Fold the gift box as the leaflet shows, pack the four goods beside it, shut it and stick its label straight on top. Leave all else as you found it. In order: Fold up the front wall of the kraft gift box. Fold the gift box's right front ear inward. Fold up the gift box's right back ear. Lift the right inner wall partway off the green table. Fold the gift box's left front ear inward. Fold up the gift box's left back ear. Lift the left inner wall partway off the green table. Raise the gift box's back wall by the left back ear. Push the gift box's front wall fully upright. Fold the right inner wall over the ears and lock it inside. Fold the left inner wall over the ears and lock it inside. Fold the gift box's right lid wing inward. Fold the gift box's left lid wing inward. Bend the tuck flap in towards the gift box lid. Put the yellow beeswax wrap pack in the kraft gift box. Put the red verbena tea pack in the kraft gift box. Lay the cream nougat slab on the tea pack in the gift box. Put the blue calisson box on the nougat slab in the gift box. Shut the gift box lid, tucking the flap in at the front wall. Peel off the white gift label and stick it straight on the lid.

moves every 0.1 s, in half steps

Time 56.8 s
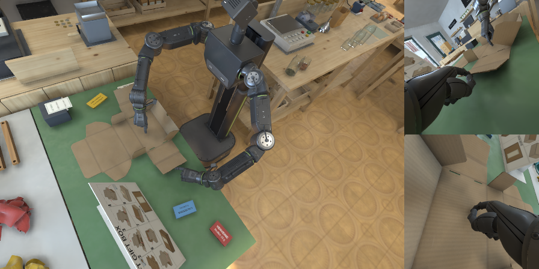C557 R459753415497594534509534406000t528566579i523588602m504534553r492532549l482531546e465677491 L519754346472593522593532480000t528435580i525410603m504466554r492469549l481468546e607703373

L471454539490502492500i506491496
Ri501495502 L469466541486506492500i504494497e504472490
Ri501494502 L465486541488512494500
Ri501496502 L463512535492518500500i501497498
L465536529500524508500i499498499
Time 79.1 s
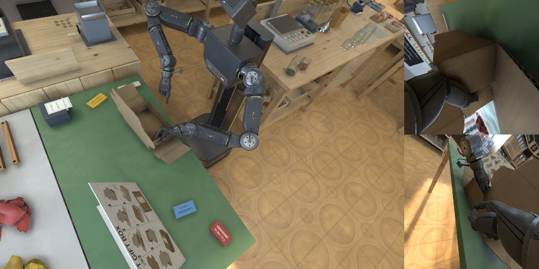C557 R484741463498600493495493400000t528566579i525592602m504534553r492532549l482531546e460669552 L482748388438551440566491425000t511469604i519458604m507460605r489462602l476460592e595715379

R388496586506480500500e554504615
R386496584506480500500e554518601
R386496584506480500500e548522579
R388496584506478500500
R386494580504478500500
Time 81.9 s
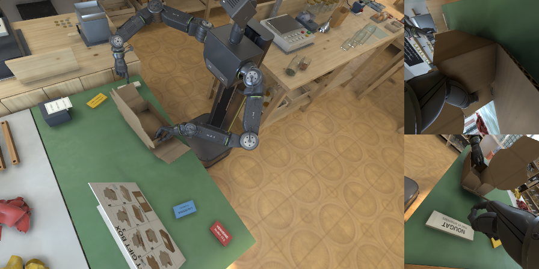C557 R421740489499600503529504404000t528566579i525592602m504534553r492532549l482531546e462671558 L482748388438551440566491425000t511469604i519458604m507460605r489462602l476460592e595715379

Rt499469524i497509495m500506524r500499513l500499504
Rt493431525i495515491m500532542r498517540l499503525
Rt489418507i494514489m499563536r495556546l496530542
Rt487432491i496510492m499572515r497580525l492567526
Rt492459482r499566501l491570503
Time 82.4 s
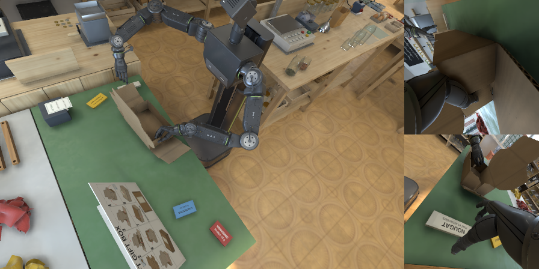C557 R421740489499600503529504404080t518487601i518608591m504587599r488576599l477556588e462671558 L482748388438551440566491425000t511469604i519458604m507460605r489462602l476460592e595715379

Rt496482488r502534489l497546486
Rm500507496r501510493l501516488
Rl501507492
hold
Rr500501500
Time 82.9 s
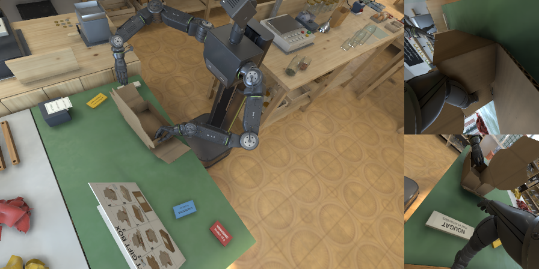C557 R421740489499600503529504404080t514469590i518610590m503611591r489610588l475604572e462671558 L482748388438551440566491425000t511469604i519458604m507460605r489462602l476460592e595715379

R510510494t496500499
R522532486t498500499
R537546473
R549546457
R553528445498496500500
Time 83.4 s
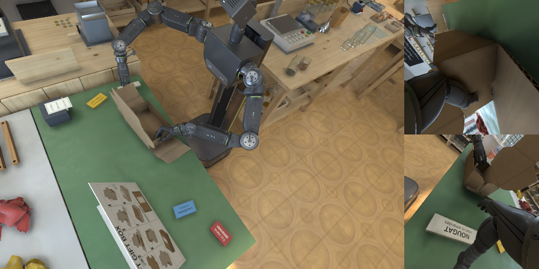C557 R424745487499600504529504404080t512469589i518610590m503611591r489611588l474606569e462673557 L482748388438551440566491425000t511469604i519458604m507460605r489461602l476460592e595715379

R549504437496490500500e487498472
R541482437494484498500
R531468439492478496500
R525458439490474496500
R521456440490472496500
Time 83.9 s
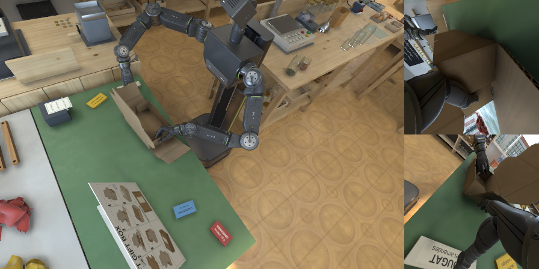C557 R432743475500600500539500408080t512469589i518610590m503611591r489611588l474606569e459673551 L482748388438551440566491425000t511469604i519458604m507460605r489462602l476460592e595715379

R519458442490472494500
R519462446492474494500
R515472456494480496500
hold
R506492484
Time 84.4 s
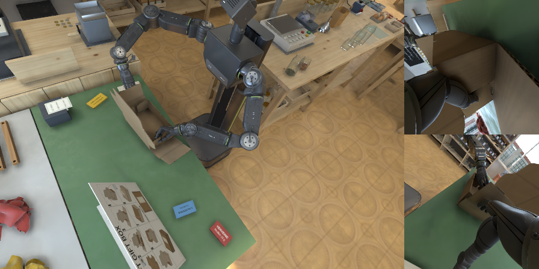C557 R435737465503600495553494415080t512469589i518610590m503610591r489611588l474606569e457673544 L482748388438551440566492425000t511469604i519458604m507460605r489462602l476460592e595715379

hold
hold
hold
R512490480498494498500t500502502i500497502m500498502r500497503l501498503
R519480460494490496500t500508507i500491507m500492507r500491507l502493508e493494472
